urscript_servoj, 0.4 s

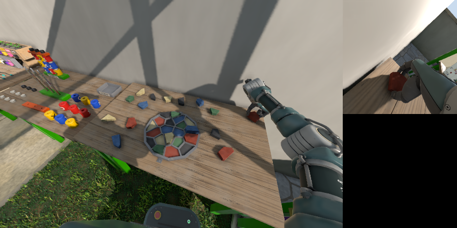R joints 73 37 -73 50 39 -93 101, 669 -418 30, 0 0 -100, 1 -100 0, 52, tips 15 14 125, 24 81 126, 6 80 125, -10 40 61, -21 40 55. Torso joints 612. Base. Camera 133 7 552, 66 10 -74, 15 -99 0
servoj([1.2689, 0.6431, -1.2658, 0.8683, 0.6725, -1.6284, 1.7583])
rq_move(116)
set_thumb([0.015, 0.014, 0.125])
set_index([0.024, 0.081, 0.126])
set_middle([0.006, 0.080, 0.125])
set_ring([-0.010, 0.040, 0.061])
set_little([-0.021, 0.040, 0.055])
set_torso([0.612])
set_base([0.000, 0.000, 0.0000])

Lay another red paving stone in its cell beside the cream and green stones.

servoj([1.2951, 0.7145, -1.2408, 1.0715, 0.6827, -1.7448, 1.7603])
rq_move(156)
set_thumb([0.016, 0.032, 0.122])
set_index([0.023, 0.071, 0.125])
set_middle([0.006, 0.071, 0.123])
set_ring([-0.010, 0.041, 0.057])
set_little([-0.021, 0.041, 0.052])
set_base([0.000, 0.000, 0.0001])
